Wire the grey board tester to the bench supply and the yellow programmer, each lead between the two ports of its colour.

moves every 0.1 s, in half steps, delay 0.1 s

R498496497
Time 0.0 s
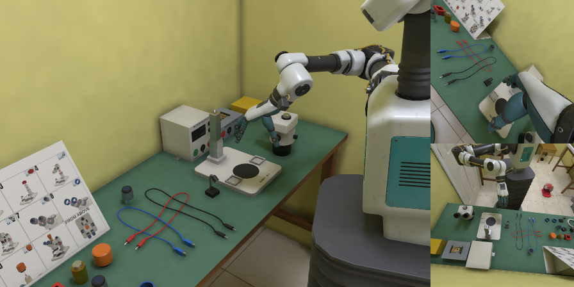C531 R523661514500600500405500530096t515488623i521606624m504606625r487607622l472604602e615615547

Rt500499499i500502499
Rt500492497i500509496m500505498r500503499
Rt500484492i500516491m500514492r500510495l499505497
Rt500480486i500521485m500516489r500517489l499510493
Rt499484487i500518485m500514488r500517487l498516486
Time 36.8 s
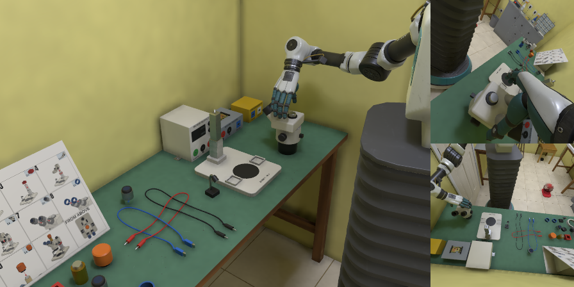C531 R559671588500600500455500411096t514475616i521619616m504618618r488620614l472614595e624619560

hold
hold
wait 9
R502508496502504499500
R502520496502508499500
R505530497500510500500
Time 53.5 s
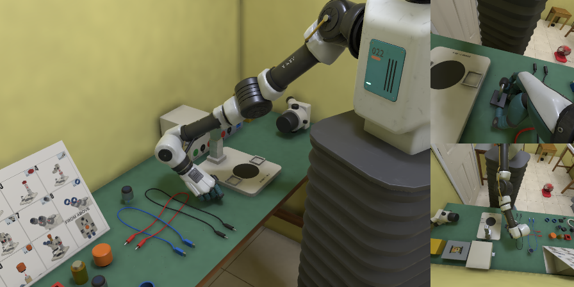C531 R487714522522589540571514431029t516516607i516577608m506544574r490540566l479539560e521627519

Ri501495500
Rt501504500i501495500
Ri501495500
Ri500495500
Rt500501500i500495501
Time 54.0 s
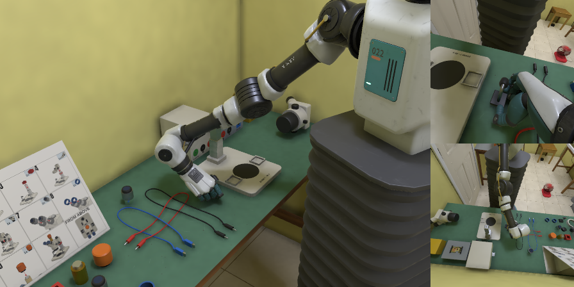C531 R487714522522589540571514431019t517523607i517569607m506544574r490540566l479539560e521627519

Rt500503500i500495501
Rt500504500i500495500
Rt500504500i500501500
Rt501504500
Rt500500499i500499499
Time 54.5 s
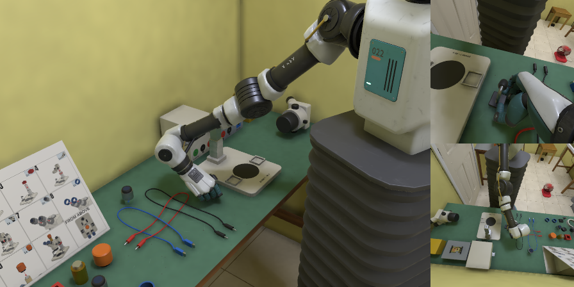C531 R487714522522589540571514431012t517527607i517565608m506544574r490540566l479539560e521627519

Rt500501499i501494498m500500499r500500499l500501499
Rt500504498i501491497m500500497r500500497l501500497
Rt501506498i502491497m500500497l501500497
Rt501506498i501493497m500500497r500500497l501501497
Rt501505499i501495499m500500497r500500497l501501497
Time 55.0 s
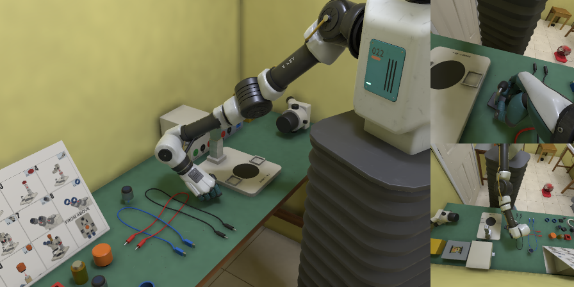C531 R487714522522589540571514431004t518531605i519558606m506543571r490540564l479539557e521627519

Rt500504499i500496499m500500497r500500497
Rt499500503i499500504m500500505r500500504l500499504
Rt499502503i499499504
Rt500503502i500498502
Rt500504500i500498501
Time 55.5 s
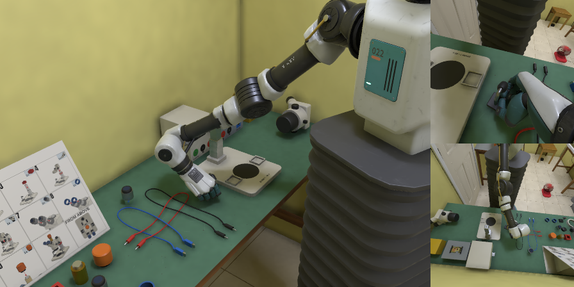C531 R487713522522589540571514431000t518536606i519553607m506543573r490540565l479539558e521627519

Rt500505500
hold
Rt500501499i500498499
R503498498t500504497i501495497m500500498r500501498l500501498
R501496494t501507496i502492496m500500497r500500497l500500497
R499494488t501507496m500500497r500500497l501500497
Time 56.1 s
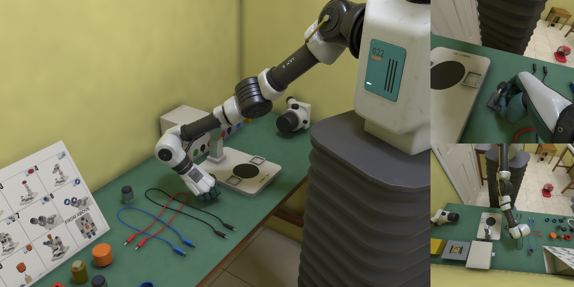C531 R487713522522589540571514431000t518540606i519552607m506543574r490540566l479539559e521627519

R498492480m500500497r500500497l501501497
R498494472t501507496m500500497r500500497l501501498
R496496471t501508496m500500497r500500497l500500498
R495496472m500500497r500500497l500500498
R496496471m500500497l500500498
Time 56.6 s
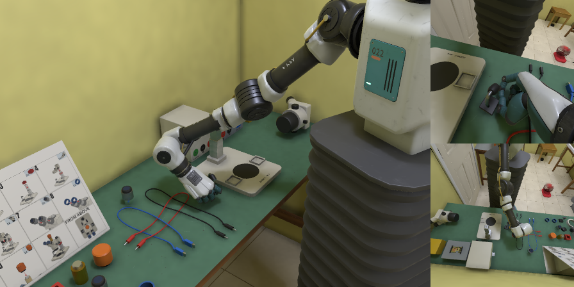C531 R486713516521589540571514431000t517541606i524549607m506543568r491540560l479540554e521628516

R497498475m500500497r500501497l500501498
R498500484t501503498i496499499m500500497l500501498
R501500492t500501499i496501500m500501498r499501499l500501499
Rm500501501r499501501l500500501
Rm500500503r500501502l500500502
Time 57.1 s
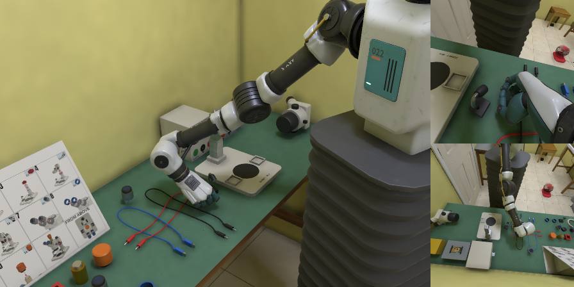C531 R485714512522589540571514431000t517540606i520551607m506544564r490541557l479541552e520629513

R502496499m500500503l500499502
Rm500500502r500500502
Rl501500501
Rt500501499m500500501
Rt499494503i499506503m500500502r500500502l500500502
Rt498481507i497521506m500500505r500498503l501498503
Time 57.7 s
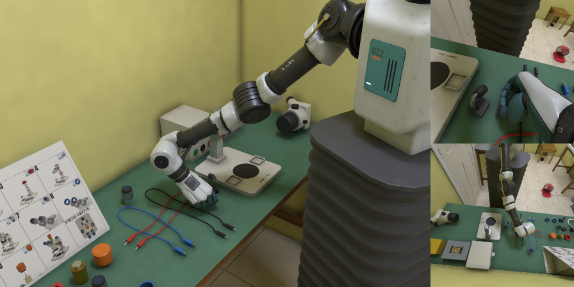C531 R485714512522589540571514431000t517540606i520552608m506544568r490542560l479541554e520629513

Rt496473507i496530506m500500506r500499505l500498503
Rt498480503i497524503r500499503l500499503
Rt499488501r500500502l500500502
Rt501495500r500500501
Ri499500500r500500501
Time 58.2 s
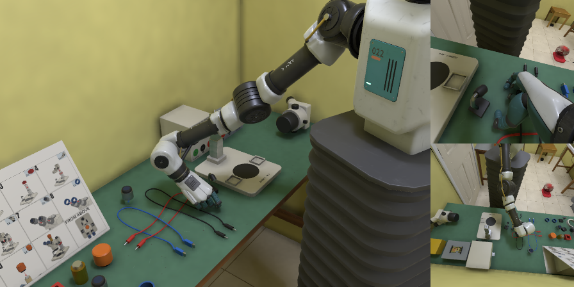C531 R485714512522589540571514431036t514512613i515583614m506544574r490540565l479539559e520629513

Rl500500501
R501488494
R498476490
R492454481
R487440475
R490444475
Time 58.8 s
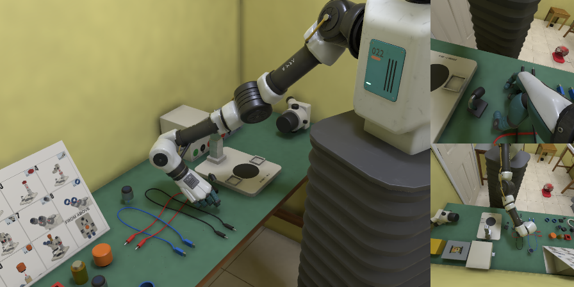C531 R483708509521589540571514431038t515510613i515583614m506544574r490540566l478539560e521629515

R495460482
R499478491
R499490496
hold
hold
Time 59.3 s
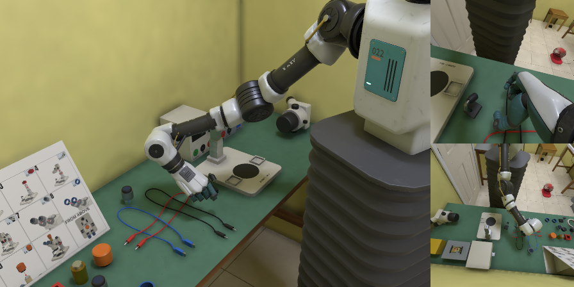C531 R482701507522589540571514431038t515510613i515583614m506544574r490540566l478539560e522629516

hold
R503502508t501504497i501498499
R503508518497502500500t500505500i501496500m500500499r500500499l501501499
R505516531493504500500t500502497i501497494m500500501r499500500l501500500
R504522541490504502500t500501500i500499500m500499500r499500500
R506528547490504502500t500504499i500496500m500500498r500500498l500500498
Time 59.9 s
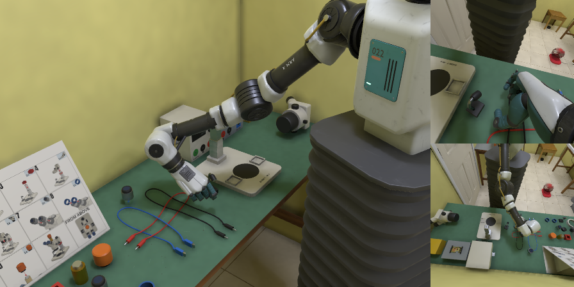C531 R482703510522590538570512430032t515514612i516579612m506544574r490540566l479539559e521628517

R506528547491504501500t500499500i500499499m499500500r501500500l500501500
R510528542491504501500t500502500i500496497m500500499r500500499l500500499
R511524536494504502500t501505499i501495497m500500497r500500497l500500498
R512520528497502502500t501500497i500502498m500500501r500500501l500500501
R513516518t500501497i500501498m500500502l500500501
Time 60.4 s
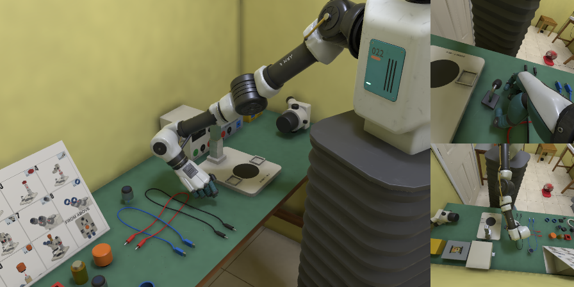C531 R484712521523593529567507426025t516519610i516574609m506544571r490540563l478539557e517624518

R514512510t500496498i500505500m500500503r500500502
R513510505r500500501l501500501
hold
hold
hold
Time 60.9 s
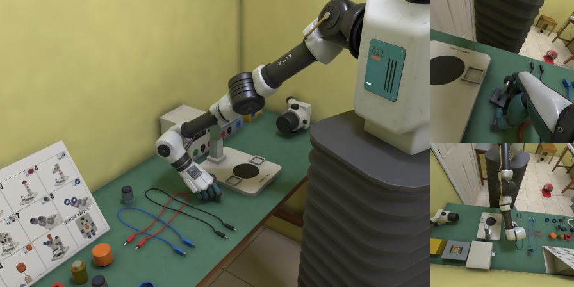C531 R486716524522593529567507426031t516515608i516579609m506544574r490540566l479539560e516623517

hold
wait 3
R505492497
hold
R504494499
hold
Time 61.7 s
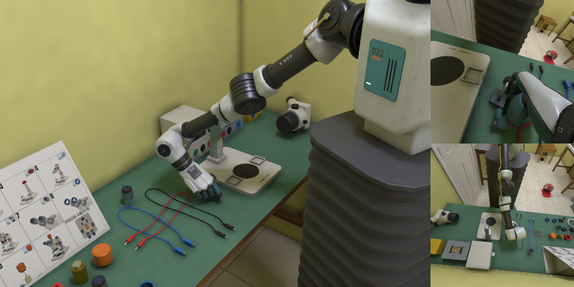C531 R486715524522593529567507426032t516515608i516579609m506544574r490540566l479539560e517624518

Rt500504499i500495499
R502500499t500505499
R502504496
Rt501505499i501495500
Rt500499500i500495500
